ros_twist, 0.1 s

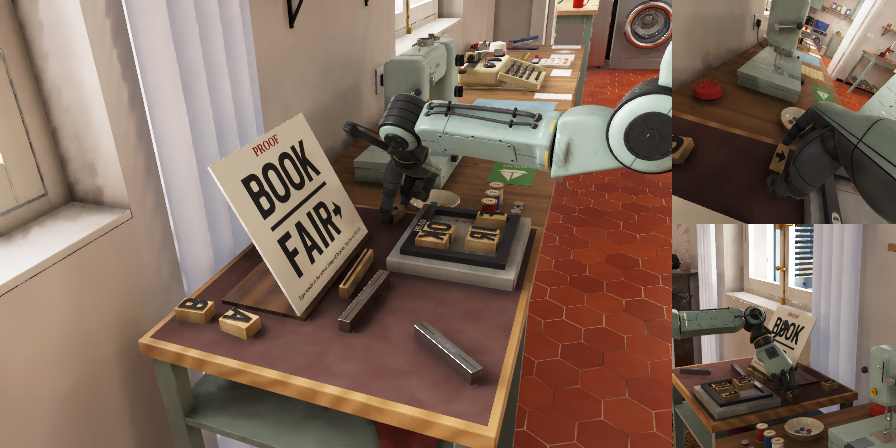R 554 -333 25, 27 -11 -96, -38 -92 0, 36, tips 19 18 148, 19 93 150, 8 54 76, -13 51 67. Base. Camera 453 657 484, 20 -88 -44, -98 -19 -6

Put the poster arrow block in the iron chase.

twist: {linear: {x: 0.000, y: 0.000, z: 0.000}, angular: {x: 0.00, y: 0.00, z: 0.00}}
gripper: {position: 0.037}
thumb: {thumb_x: 0.000, thumb_y: 0.000, thumb_z: 0.000}
index: {index_x: 0.000, index_y: 0.000, index_z: 0.000}
middle: {middle_x: 0.000, middle_y: -0.010, middle_z: 0.040}
ring: {ring_x: 0.000, ring_y: -0.010, ring_z: 0.020}
cmd_vel: {linear: {x: 0.000, y: 0.000}, angular: {z: 0.00}}
